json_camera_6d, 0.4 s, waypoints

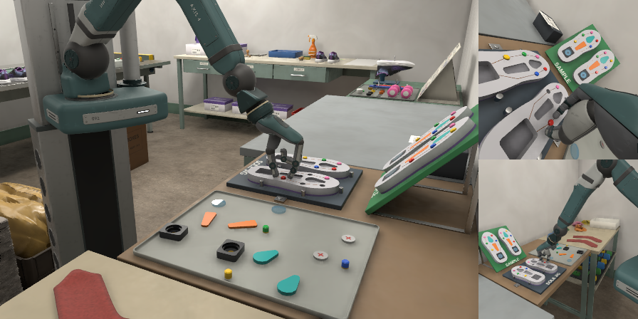R 106 31 925, -3 97 22, 96 9 -26, 10, tips 15 27 124, 15 61 126, 6 44 67. Camera 388, 0 -94 -34
{"arm": {"position": [0.106, 0.031, 0.925], "rotation": [0.270, -0.205, 0.941, 0.962, 0.092, -0.256], "gripper": 0.010, "thumb": [0.015, 0.027, 0.124], "index": [0.015, 0.061, 0.126], "middle": [0.006, 0.044, 0.067]}}

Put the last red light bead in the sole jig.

{"arm": {"position": [0.106, 0.026, 0.923], "rotation": [0.271, -0.204, 0.941, 0.962, 0.095, -0.256], "gripper": 0.009, "thumb": [0.015, 0.031, 0.124], "index": [0.015, 0.064, 0.126], "middle": [0.006, 0.044, 0.069]}}
